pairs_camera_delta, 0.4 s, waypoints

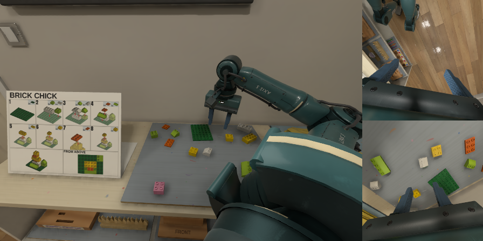R 141 11 541, 1 78 62, -90 -27 35, 48. L -392 223 -41, 0 85 53, -66 40 -64, 110. Base. Head -49 32. Camera 444, 0 -85 -53

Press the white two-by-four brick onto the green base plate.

R: position x=+108 y=-16 z=+103 rotation rx=+2.7 ry=+16.9 rz=+13.4 | base forward=+0 left=+0 turn_left=+0.0
